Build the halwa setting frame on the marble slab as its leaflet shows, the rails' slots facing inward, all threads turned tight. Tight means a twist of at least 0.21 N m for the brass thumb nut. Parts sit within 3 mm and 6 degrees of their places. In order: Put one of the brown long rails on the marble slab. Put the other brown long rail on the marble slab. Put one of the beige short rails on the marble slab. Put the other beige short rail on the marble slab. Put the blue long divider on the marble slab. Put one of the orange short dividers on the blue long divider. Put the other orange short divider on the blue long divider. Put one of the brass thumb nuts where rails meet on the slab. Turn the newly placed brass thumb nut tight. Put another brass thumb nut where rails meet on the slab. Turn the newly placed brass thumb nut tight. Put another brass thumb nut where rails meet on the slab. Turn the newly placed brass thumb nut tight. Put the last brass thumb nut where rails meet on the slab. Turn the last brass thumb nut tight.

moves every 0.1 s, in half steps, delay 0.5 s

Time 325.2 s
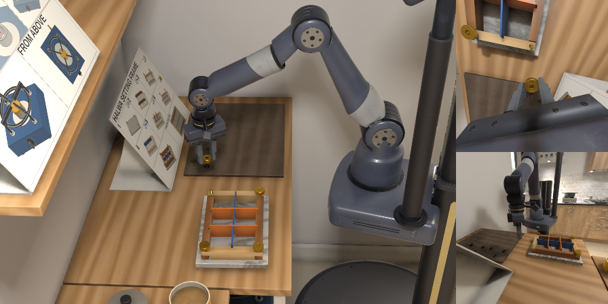C537 R473788623500600499419500442028e545685624

R506522473497484501500
R504516483
R503506495500500500500
hold
hold
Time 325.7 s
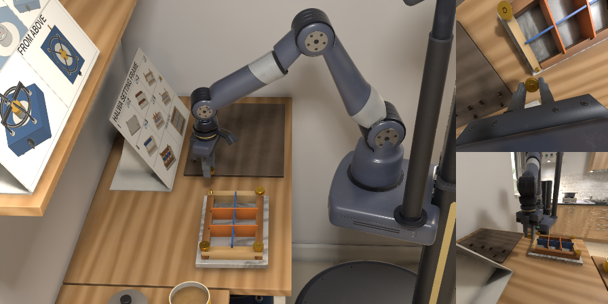C537 R475790612500600500485500401028e545686619

hold
hold
R501496503
hold
hold
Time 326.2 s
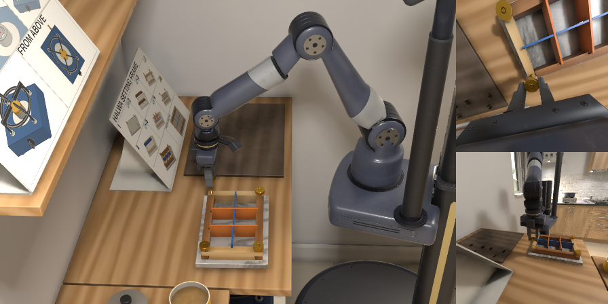C537 R476793609500600499488500401028e544686618

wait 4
R502510501
R499520502
R499524502
R502524501
R503520502
R503514502
R502512501
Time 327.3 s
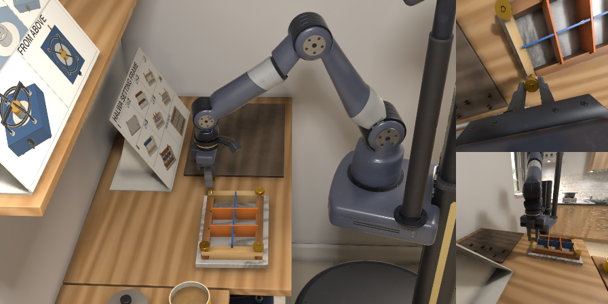C537 R475795609500600500488500401028e543687618

R502512501
R502514501
R503512502
R503506502
hold
